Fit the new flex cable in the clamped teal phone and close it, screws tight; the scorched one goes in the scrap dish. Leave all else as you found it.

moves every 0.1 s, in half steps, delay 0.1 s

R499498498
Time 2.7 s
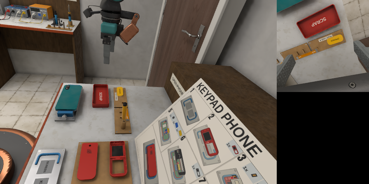C536 R477566393500600500501500600110

R489498493500498497500
R473500486502496493500
R447500474503490485500
R422502461503486476500
R402502449504482471500
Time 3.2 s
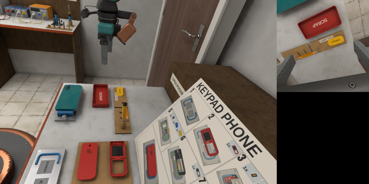C536 R474566391503600500499500600110

R388504443504480468500
R381504441503478466500
R381506441501478465500
R381504441500478463500
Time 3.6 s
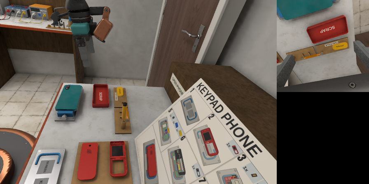C536 R458567383519598504488499599110

R381504441499478464500
R383504442499478464500
R386504442497480466500
R400504451498484470500
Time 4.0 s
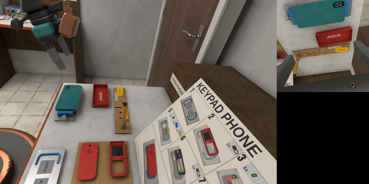C536 R440568374537593507476503597110

R422502461499488477500
R451500476498492486500
R474500488
hold
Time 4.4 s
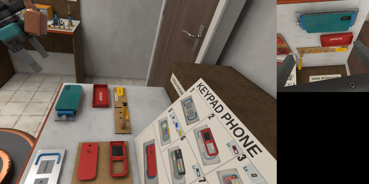C536 R426568367550586509470507595110

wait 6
R500498503
hold
hold
hold
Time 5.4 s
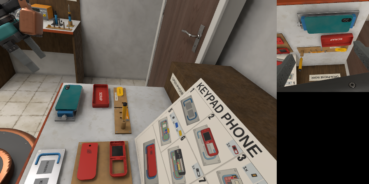C536 R425568366551586509469508595110

R504506502500488503480
R510516502498476507500
R520526502498458513500
R525534502497444515500
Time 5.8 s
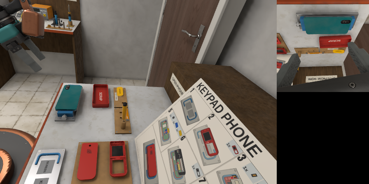C536 R425569366548587512462508592090

R531540500499432517500
R534542500502426514500
R537544500505424512500
R537544500509420508500
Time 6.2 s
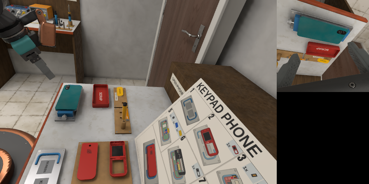C536 R430576367533591526432503573090

R537546500512418505500
R538546499518414503500
R540548498523412499500
R541546499527412495500
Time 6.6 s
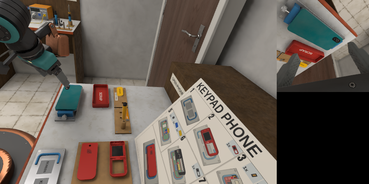C536 R436583367514589543407497536090

R538544499530418493500
R531536500526434491500
R521526497522452492500
R512514498513472494500
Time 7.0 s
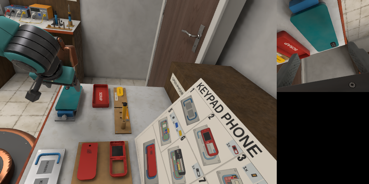C536 R442590366495581558400498494090

hold
hold
hold
hold
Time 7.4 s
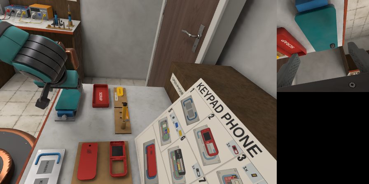C536 R443592366491579561401500486090

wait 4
R497498500
hold
hold
R495512510
R494526521
R493544535
R492554543
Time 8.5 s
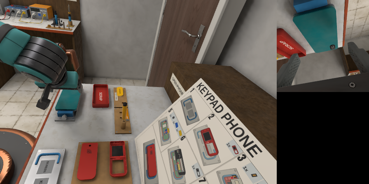C536 R443594368491579561401500486090

R491554545
R491548539
R492538531
R494528521
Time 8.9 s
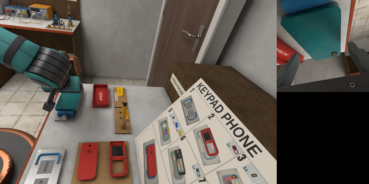C536 R441603375491579561401500486090

hold
R497506505
hold
hold
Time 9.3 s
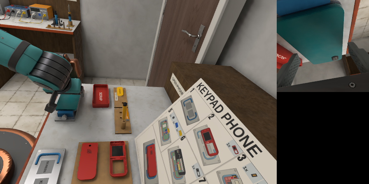C536 R441605377491579561401500486090

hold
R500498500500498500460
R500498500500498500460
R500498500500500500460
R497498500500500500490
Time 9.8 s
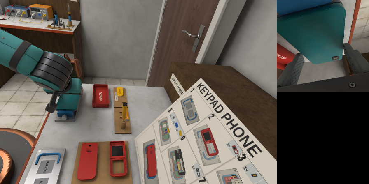C536 R441605377491579561401500485074

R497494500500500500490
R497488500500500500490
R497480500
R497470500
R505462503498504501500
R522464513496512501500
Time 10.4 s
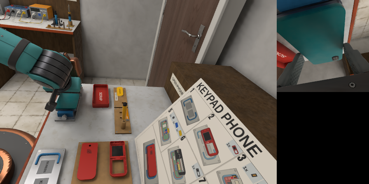C536 R441603377491579561401500485074

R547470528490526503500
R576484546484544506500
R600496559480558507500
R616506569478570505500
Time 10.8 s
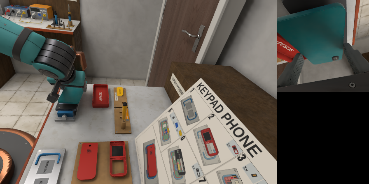C536 R447599380496582558400498496075

R625510573480574501500
R629510574483578499500
R630512573486580496500
R632510569492580494500
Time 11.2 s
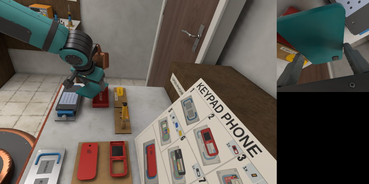C536 R466601391513588545406496534074

R634510565495580491500
R634508559500578487500
R635508551503578485500
R635508545506576482500
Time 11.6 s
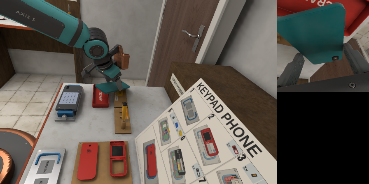C536 R487603401532589531429501571074

R639508537509574479500
R638512530512570477500
R627520523512562477500
R598534516510548481500
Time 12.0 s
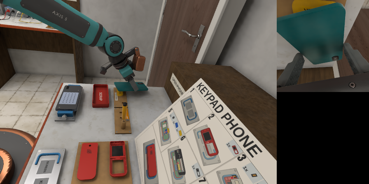C536 R508605408550585517463503593074

R566542510508532485500
R534540503
R513530500
R502516499502504499500
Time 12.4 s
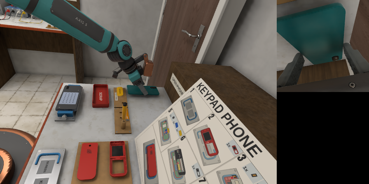C536 R521611410560579509484501599074

hold
hold
hold
hold
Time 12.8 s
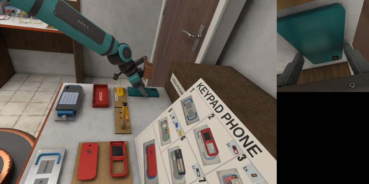C536 R522613410561579509486500599074

R500500497500500500516
hold
hold
hold
R497490500
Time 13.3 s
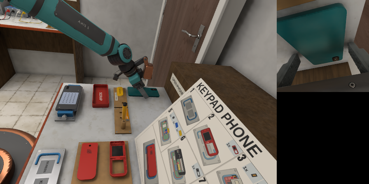C536 R522613410561579509486500599090

R497478500
R496462495501502502500
R490448488504506505500
R478440471511516509500
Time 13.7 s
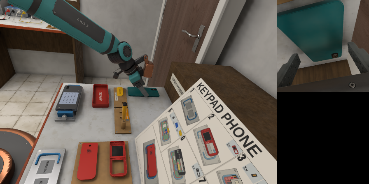C536 R522610410561579508486500599090

R459436446520532520500
R443440420527548529500
R432444398534562537500
R431446385535570541500
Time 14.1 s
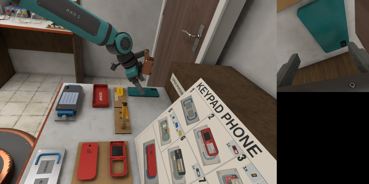C536 R516601402553584507504489599090

R438448374533576542500
R447448369529580544500
R455448367525584545500
R461446365519584544500
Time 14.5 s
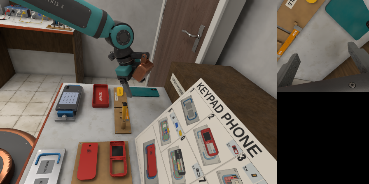C536 R507593382535593505547478586090

R469446364515586542500
R471448364511584541500
R475450372505582537500
R477456386503572534500
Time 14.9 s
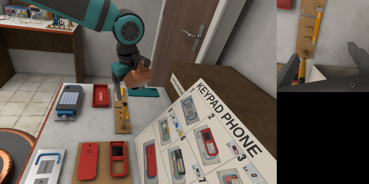C536 R502585362515599503583486553090

R482464411499556527500
R487476438498540520500
R493486464
hold
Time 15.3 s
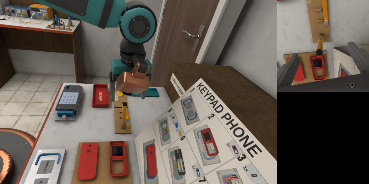C536 R499580348501600501597498525090

R498496494
hold
hold
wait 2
R494514500499500496460
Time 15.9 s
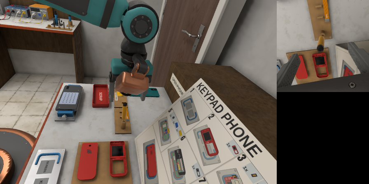C536 R499580347500600500597500523090

R490534498499500493460
R490554498501500492461
R493568498
R497574500
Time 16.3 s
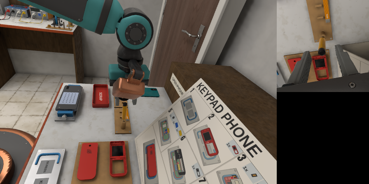C536 R498585347503600500597497523046

R500576500500500497500
R500570500
R500558500
R500538500
